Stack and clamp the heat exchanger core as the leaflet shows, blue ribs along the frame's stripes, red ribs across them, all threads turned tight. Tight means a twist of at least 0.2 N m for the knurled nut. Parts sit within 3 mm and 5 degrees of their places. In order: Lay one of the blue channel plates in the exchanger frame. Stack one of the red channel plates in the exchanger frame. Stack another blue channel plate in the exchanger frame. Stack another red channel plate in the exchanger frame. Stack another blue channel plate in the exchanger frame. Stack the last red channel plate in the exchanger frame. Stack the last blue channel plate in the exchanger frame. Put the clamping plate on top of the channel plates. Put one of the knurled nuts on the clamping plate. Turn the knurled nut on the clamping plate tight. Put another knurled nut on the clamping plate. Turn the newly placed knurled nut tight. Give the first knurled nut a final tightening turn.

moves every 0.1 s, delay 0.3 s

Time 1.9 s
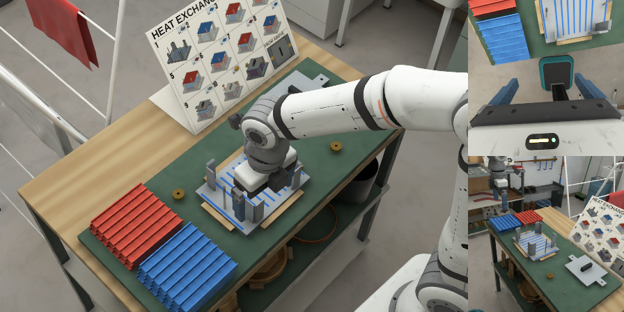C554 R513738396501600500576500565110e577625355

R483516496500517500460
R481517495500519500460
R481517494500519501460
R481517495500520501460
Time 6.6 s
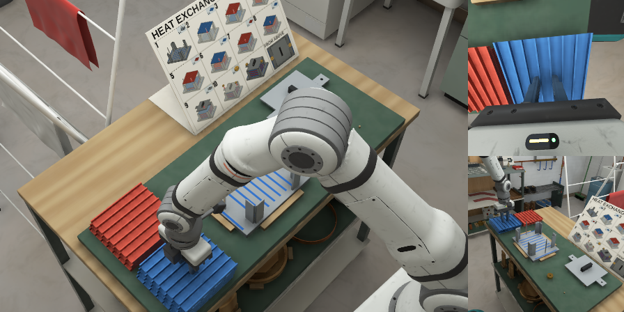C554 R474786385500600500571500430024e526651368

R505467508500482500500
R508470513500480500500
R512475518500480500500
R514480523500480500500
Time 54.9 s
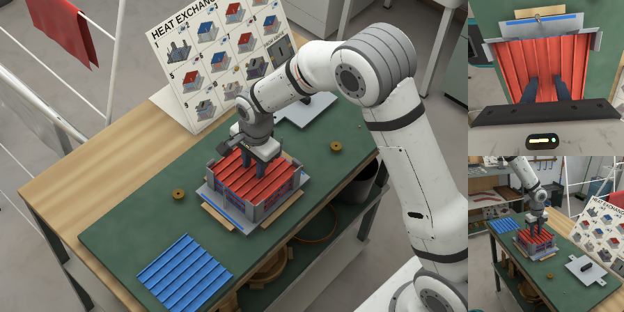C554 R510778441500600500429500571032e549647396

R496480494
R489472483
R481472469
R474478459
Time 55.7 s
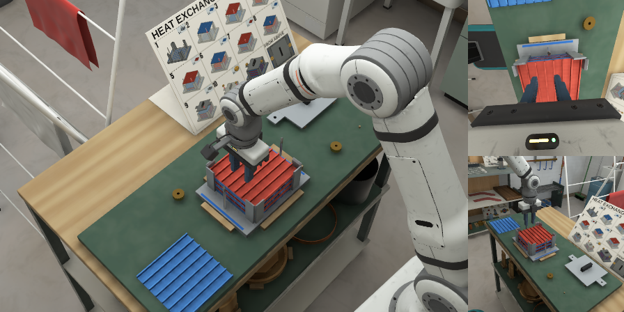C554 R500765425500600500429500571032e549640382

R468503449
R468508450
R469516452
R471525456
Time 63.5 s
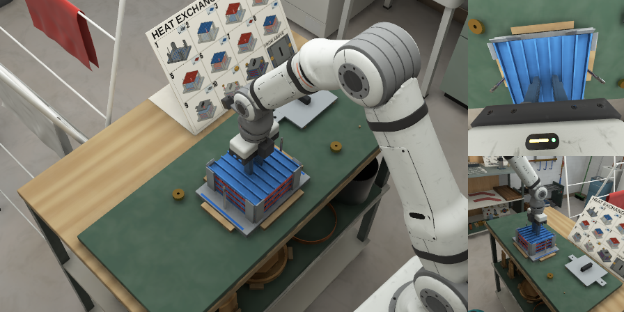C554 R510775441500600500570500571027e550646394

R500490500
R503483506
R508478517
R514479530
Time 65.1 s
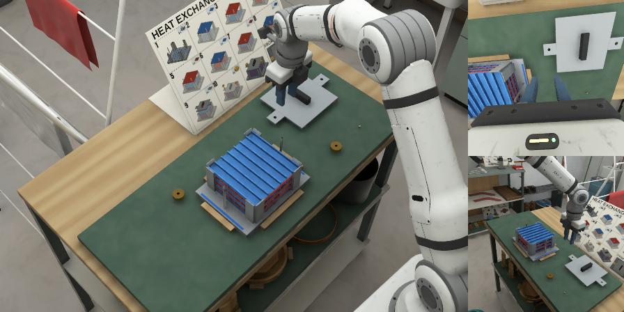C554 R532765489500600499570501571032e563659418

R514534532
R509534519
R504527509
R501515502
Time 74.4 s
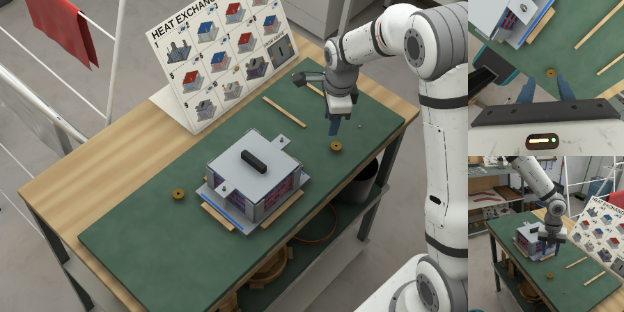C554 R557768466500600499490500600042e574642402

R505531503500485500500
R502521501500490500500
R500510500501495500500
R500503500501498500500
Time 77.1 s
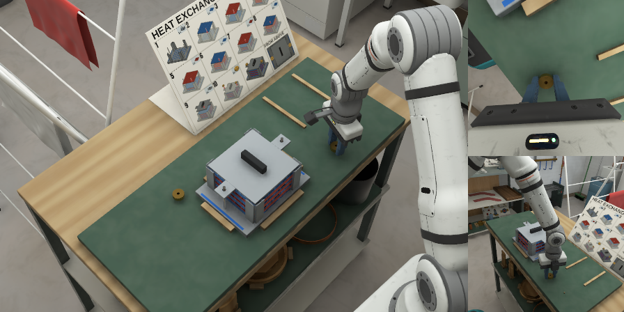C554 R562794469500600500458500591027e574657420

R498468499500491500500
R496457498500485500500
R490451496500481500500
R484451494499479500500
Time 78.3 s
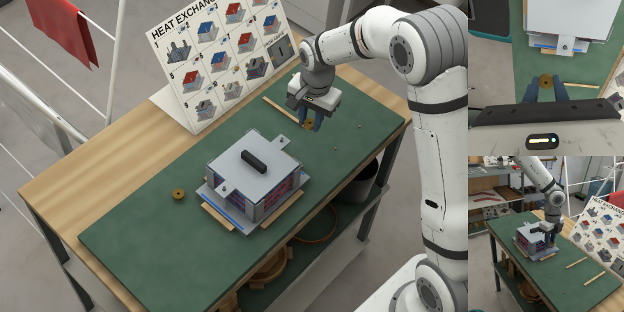C554 R540764462501600500414500552027e569642400

R489500496
hold
R499499500500500500500
hold
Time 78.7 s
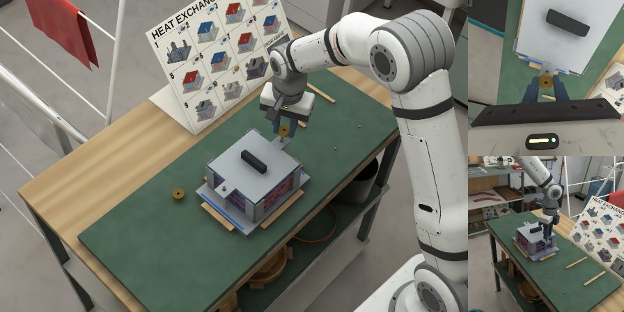C554 R527765458500600500406500533027e562643398

hold
hold
R501503499
R501507499
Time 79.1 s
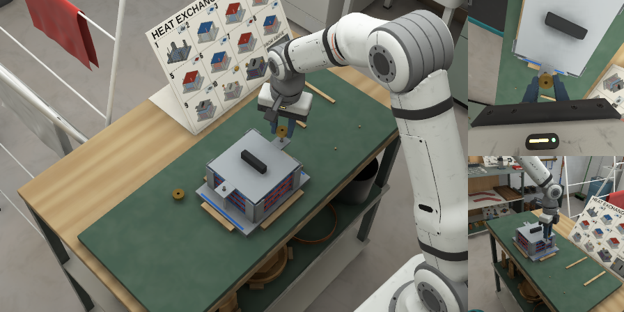C554 R526764458500600500405500533027e561643398

R501510499
R501511500
R500510500
R500509500
R500505500
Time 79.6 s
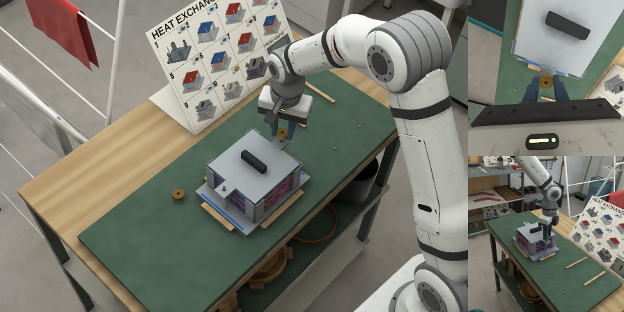C554 R527767458500600500405500533027e561644399

hold
hold
R500503500499522500500
R500503500499544500500
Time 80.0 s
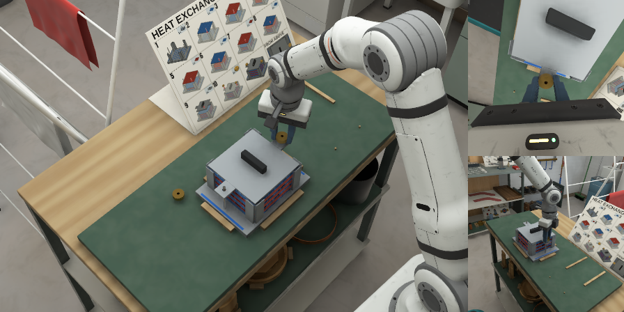C554 R527770458500600500405500533027e560645400

R500503500500557500500
R500503500500558500500
R500502500500558501500
R500502500500558501500
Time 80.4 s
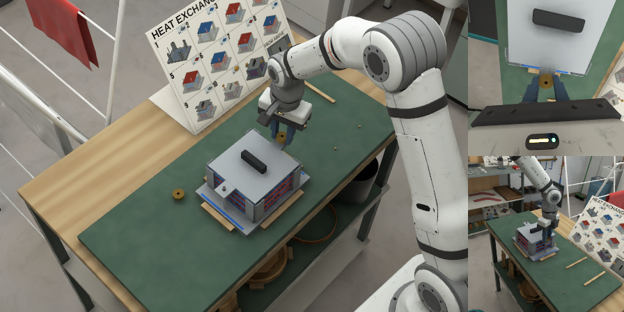C554 R527770458500600500418500557027e560645401

R500502500500559501500
R500502500500559501500
R500502500500559501500
R500502500500558500500
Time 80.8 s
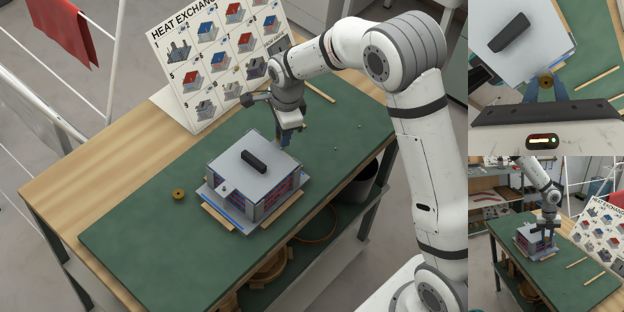C554 R527770458500600500493500600027e560645400

R500502500500558500500
R500502500500558501500
R500502501500559501500
R500502501499559501500
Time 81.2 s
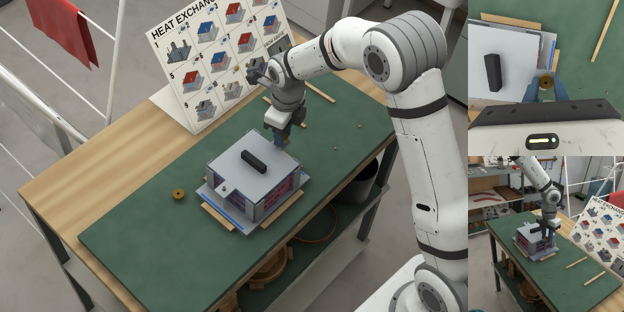C554 R527770458500600500567500574027e560645400

R500501501499558501500
R500501501500558501500
R500501501500559501500
R500501501500559501500
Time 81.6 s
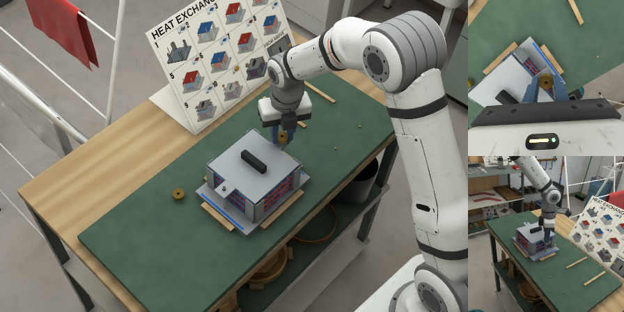C554 R527770457500600500600500503027e560645401

R501501501500558501500
R501501501500558501500
R501501500500558501500
R501501500500558500500
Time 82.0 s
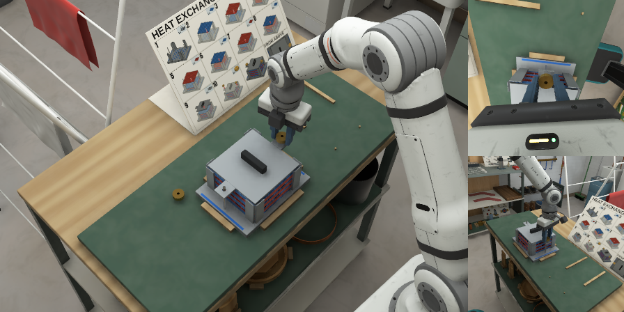C554 R526770458500600500578500438027e560645401

R501501500500558500500
R501500500500559500500
R501500500500559500500
R501500500500555500500
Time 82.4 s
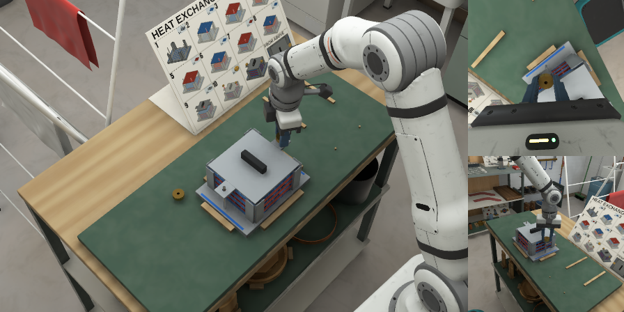C554 R526770458500600500501500400027e560645401

R501500500500535500500
R501500500500515500500
hold
hold
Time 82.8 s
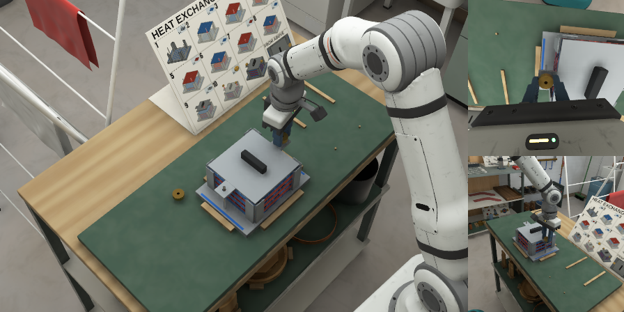C554 R526770458500600500436500423027e560645401

R501500500500499500510
R501500500500499500509
hold
R500500500
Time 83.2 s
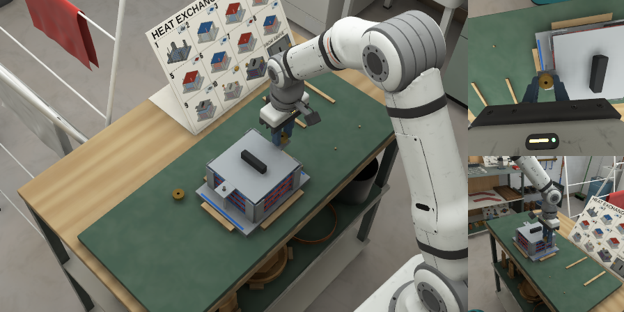C554 R526770458500600500426500432027e560645401

R499500500500496500500
R500500500500477500500
R500500500500456500500
R500500500500443500500
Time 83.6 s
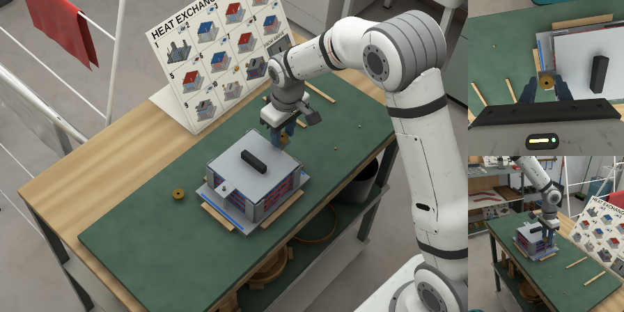C554 R527770458500600500427500432036e560645401

R500500500500440500500
R500500500500440500500
R500500499500440499500
R500499499500440499500
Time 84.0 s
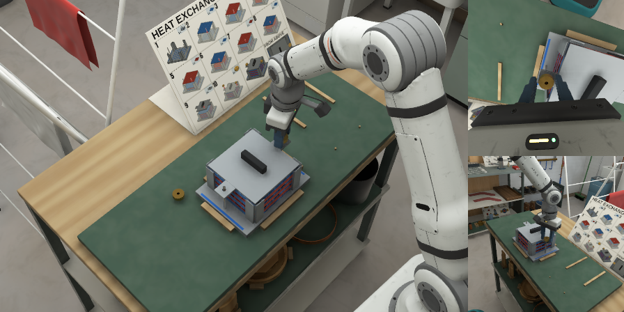C554 R527770458500600500469500405036e560645401

R500499500500440500500
R500500500500440500500
R501500500500440500500
R500500500500440500500
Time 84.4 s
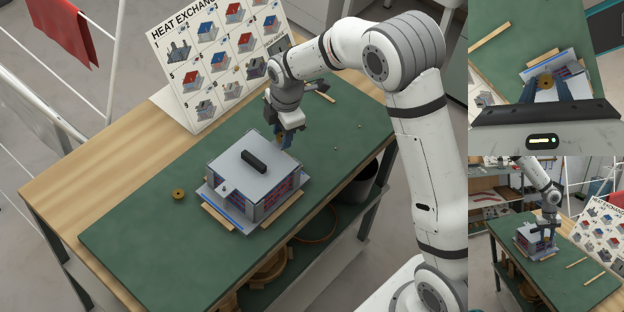C554 R526770458501600500558499419036e560645401

R500499500500440500500
R500500500501440500500
R500500500501440499500
R500500500500440499500
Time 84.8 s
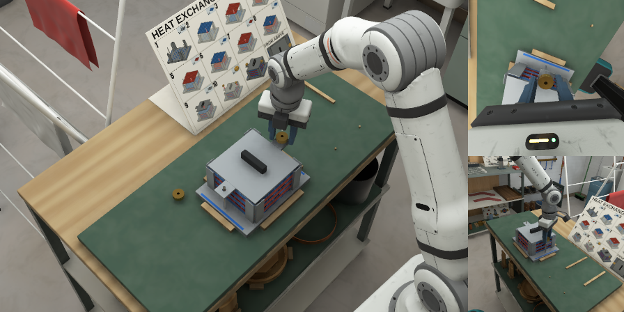C554 R527770458500600500597500478036e560645401

R500500500500440499500
R500500500500440500500
R500500499500440500500
R500499500500440500500
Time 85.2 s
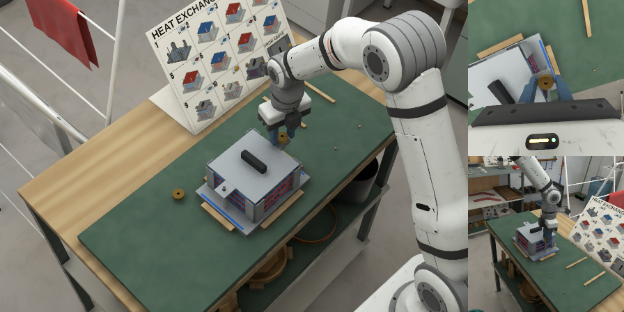C554 R527770458500600500576500565036e560645401

R500500500500440499500
R501500500501440499500
R500500500501440500500
R500499500500440500500
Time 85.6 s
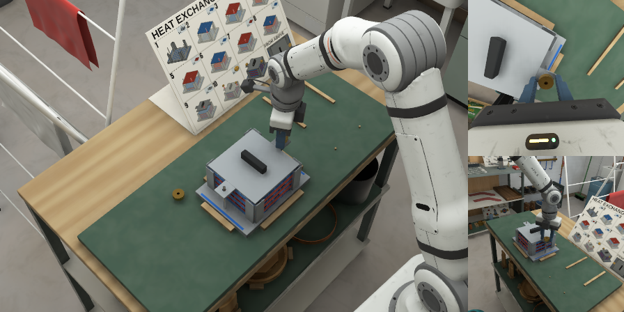C554 R526770458500600500513500599036e560645401

R500499500500440500500
R500500500500440499500
R500500500500440500500
R500500500500440500500
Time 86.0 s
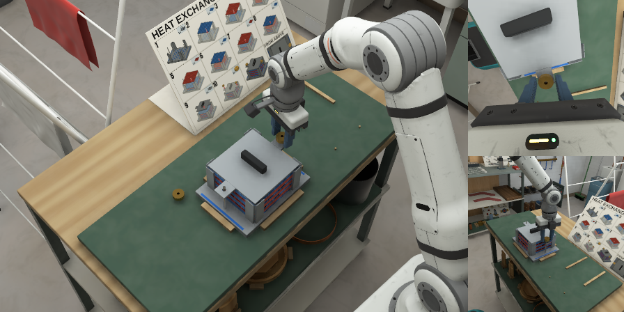C554 R527770458500600500435500576036e560645401

R501500500500444500500
R501500499501463500500
R500500499501484500500
R500500500500497500500
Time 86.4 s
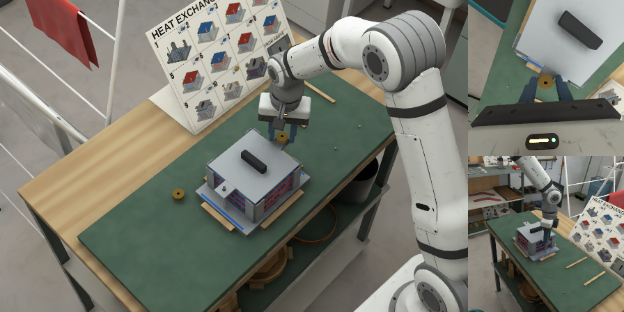C554 R527770458500600500400500493036e560645401

hold
hold
R500499500500500500478
hold
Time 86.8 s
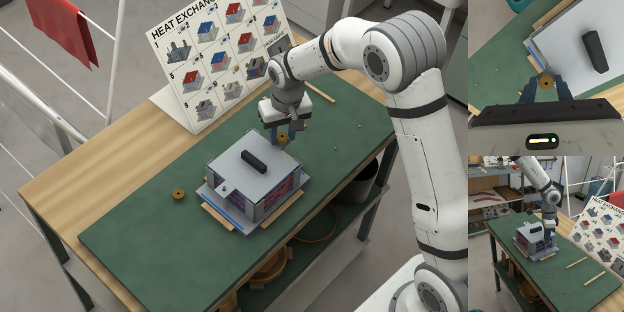C554 R527770458500600500405500470036e560645401

hold
hold
hold
hold
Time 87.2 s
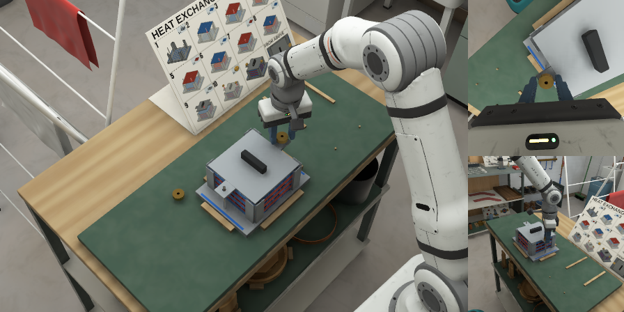C554 R527770458500600500404500470029e560645401

R501500500500513500500
R501500500500535500500
R500500500500552500500
R500500500500559500500
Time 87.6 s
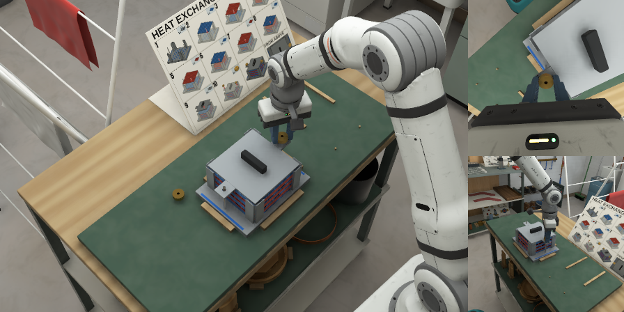C554 R526770458500600500404500471027e560645401

R500500500500560501500
R500500500500560501500
R500500500500560501500
R500500500500560501500
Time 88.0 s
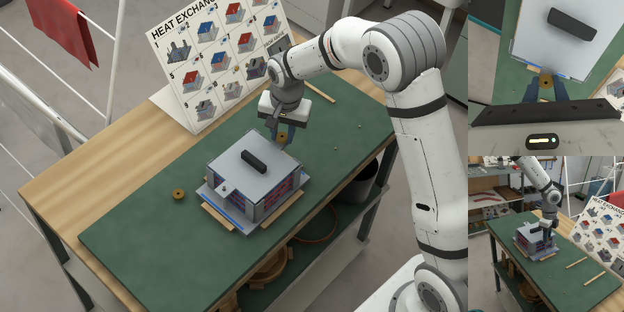C554 R527770458500600500408500540027e560645401

R500500500500560501500
R500500500500560501500
R500500500500560501500
R500500500500560501500
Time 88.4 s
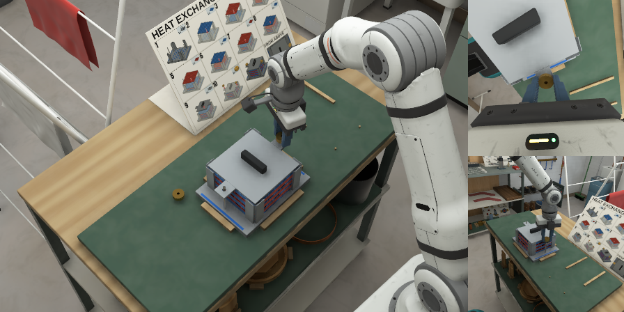C554 R527770458500600500478500598027e560645401

R500500500500560500500
R500500500500561500500
R500500501500561501500
R500500501500560501500
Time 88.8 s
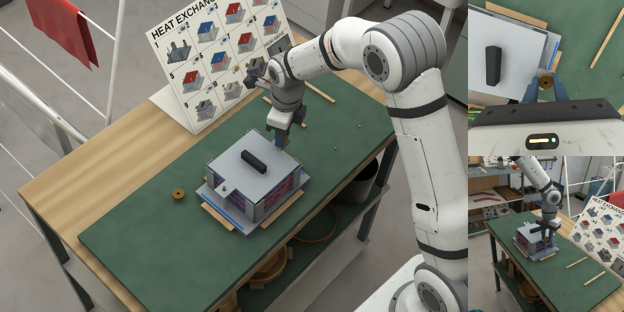C554 R527770458500600500548500588027e560645401

R500500501500560501500
R500500501500560501500
R500500501500560501500
R500500501500560501500
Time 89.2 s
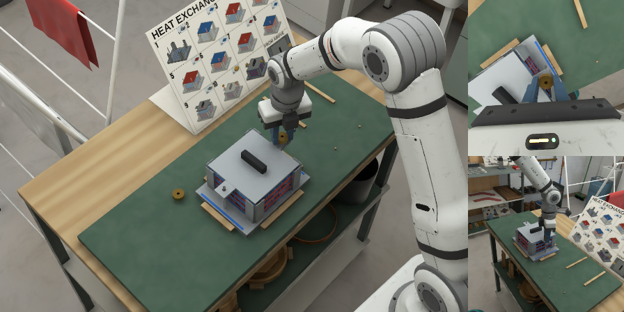C554 R527770457500600500597500523027e560645401

R500500501500560501500
R501500501500560501500
R501500501500560501500
R501500501500560501500
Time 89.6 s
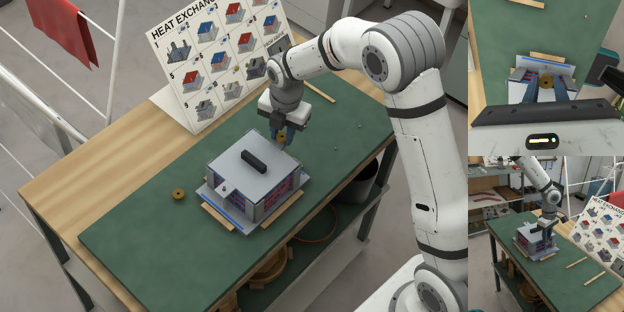C554 R526770457501600500576499435027e559645401

R501500500501560500500
R501500500501560500500
R501500500500560500500
R501500500500560501500
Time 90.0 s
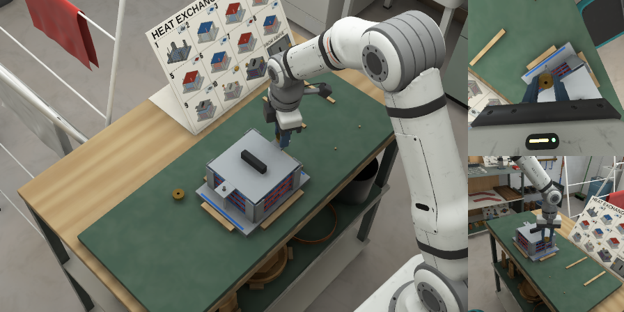C554 R526770458500600499503499400027e560645401

R501500500500548500500
R501500500500526500500
hold
hold
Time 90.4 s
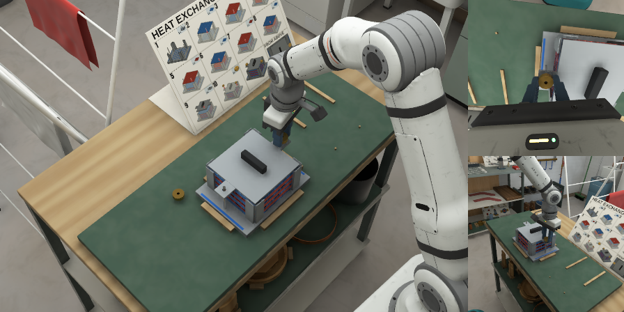C554 R526770458500600500432500427027e560645401

hold
R501500500500500500510
R501500500500500500509
hold
hold
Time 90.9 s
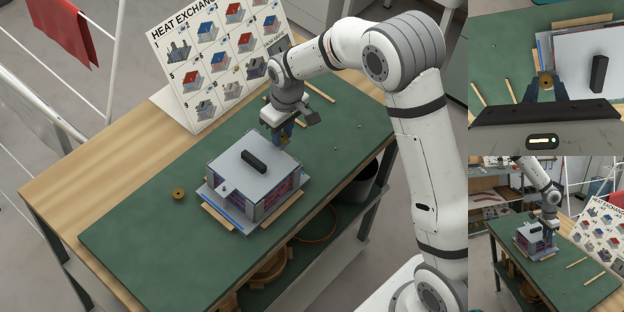C554 R526770458500600500427500432027e560645401

R499500499500487500500
R500500500500465500500
R500500500500447500500
R500500500500441500500
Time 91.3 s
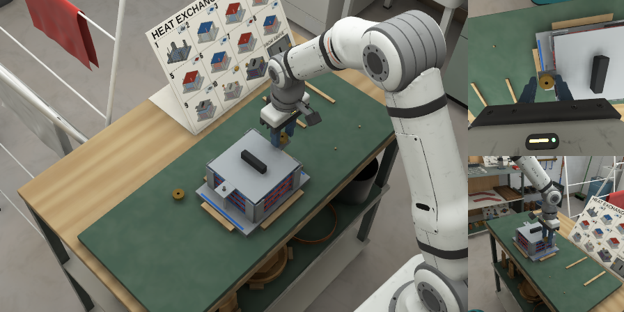C554 R527770458500600500427500432036e560645401

R500500500500440499500
R500499500501440499500
R500499500500440500500
R500500499500440500500
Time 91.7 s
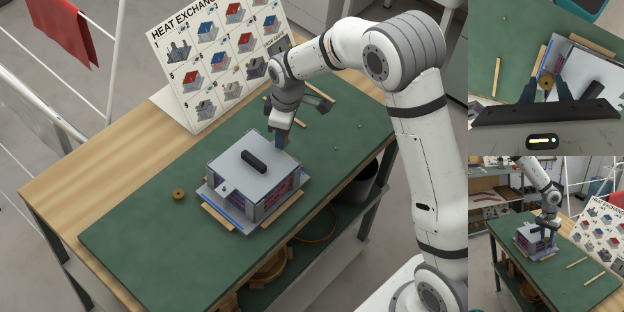C554 R527770458500600500479500402036e560645401

R500500500500440500500
R500500500500440500500
R500499500500440500500
R501500500500440499500
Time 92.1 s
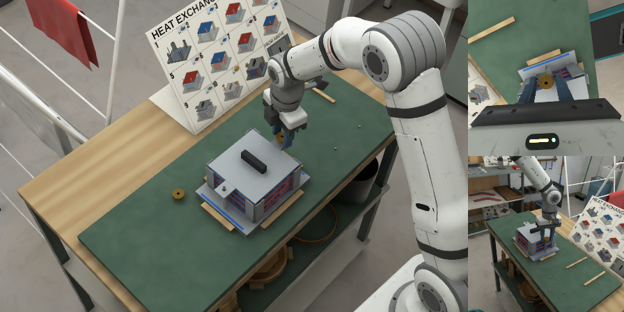C554 R527770458500600500558500419036e560645401

R500500500501440499500
R500500500500440500500
R500500500500440500500
R501500500500440499500
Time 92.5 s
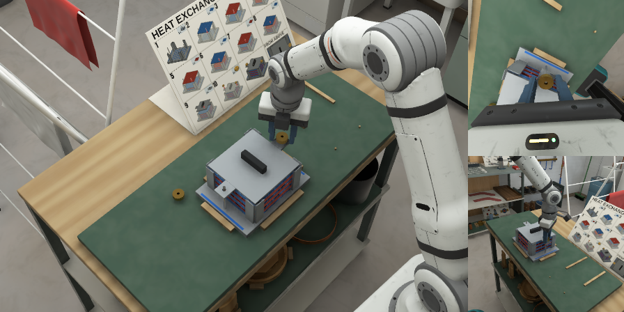C554 R527770458500600500599500488036e560645401

R500500499501440499500
R500499499500440500500
R500499500500440500500
R500500501500440500500
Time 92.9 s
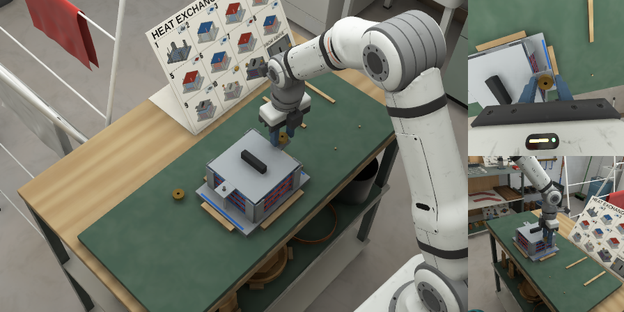C554 R527770458500600500568500573036e560645401

R500500500500440499500
R500500500500440499500
R500500500501440500500
R500500500501440500500
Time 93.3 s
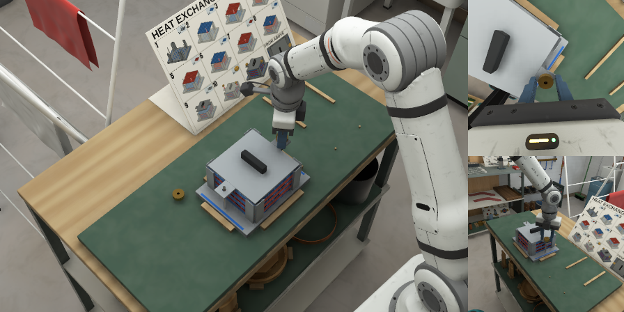C554 R527770458500600500492500600036e560645401

R500499500500440500500
R500499500500440499500
R500500500500440500500
R500500499500440500500
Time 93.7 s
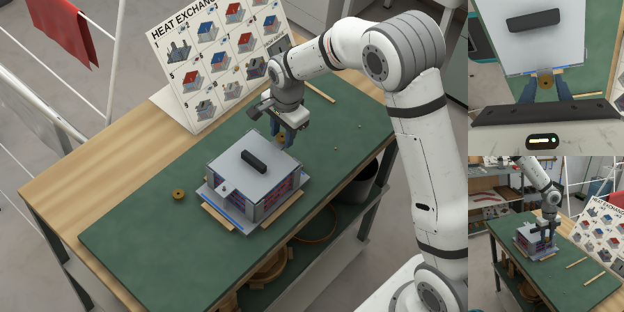C554 R527770458500600500421500561036e560645401

R501500500500453500500
R501500500500475500500
R500500500500492500500
hold
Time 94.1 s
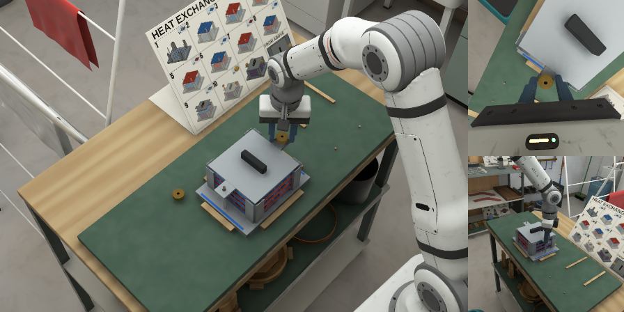C554 R527770458500600500401500483036e560645401

hold
R500500500500501500478
hold
hold
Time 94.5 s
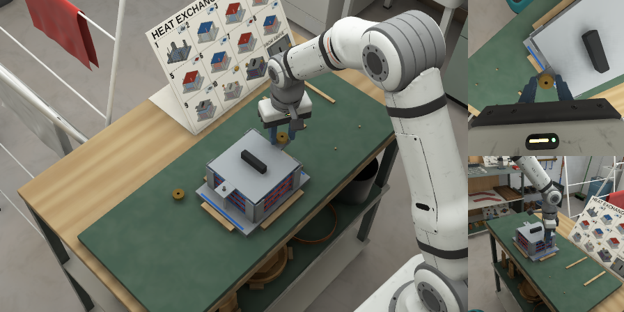C554 R527770458500600500405500470036e560645401

hold
hold
hold
R500500500500503500500
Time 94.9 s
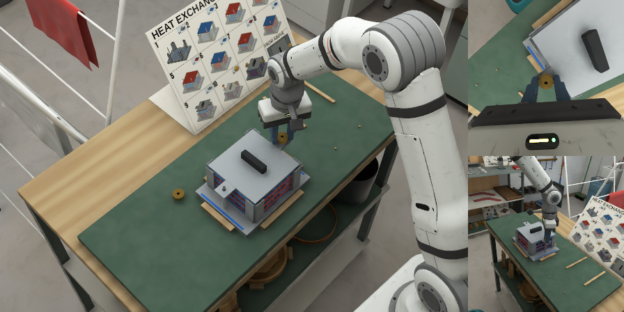C554 R527770458500600500404500471028e560645401

R500500500500523500500
R500500500500545500500
R500500500500557500500
R500500500500559500500
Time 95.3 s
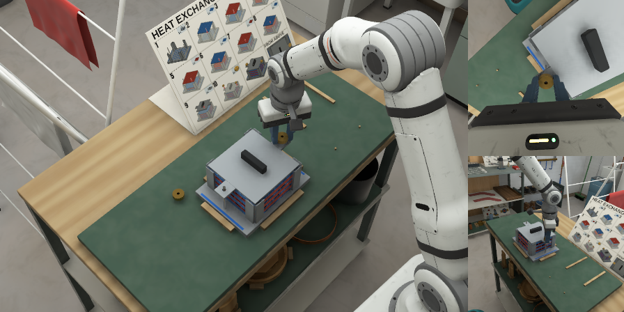C554 R527770458500600500402500481027e559645401

R500500500500560501500
R500500500500560501500
R500500500500560501500
R500500500500560501500
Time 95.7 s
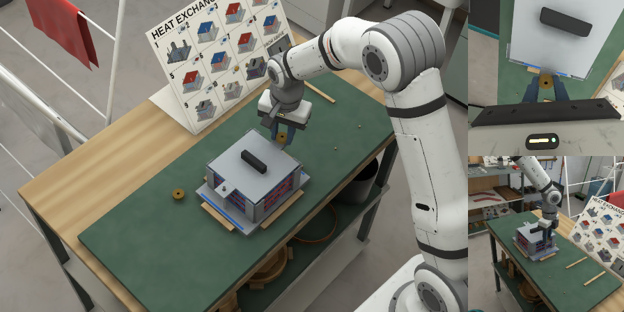C554 R527770458500600500413501549027e559645401

R500500500500561501500
R500500500500560500500
R500500500500560500500
R500500500500560500500
